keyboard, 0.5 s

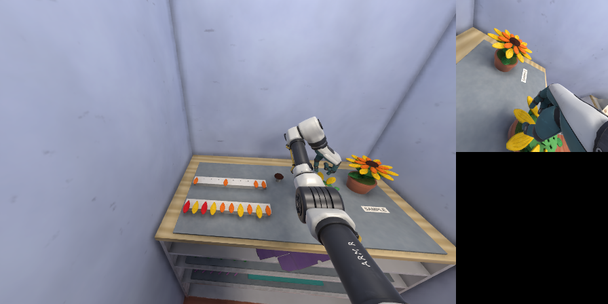R 423 439 518, 0 100 0, 93 0 -37, 18, tips 15 23 125, 16 70 125, 6 43 74, -10 40 66, -22 39 59. Base. Head -10 31. Camera 626, 0 55 84, 100 0 0

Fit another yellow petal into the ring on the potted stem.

> a1 r44 x1
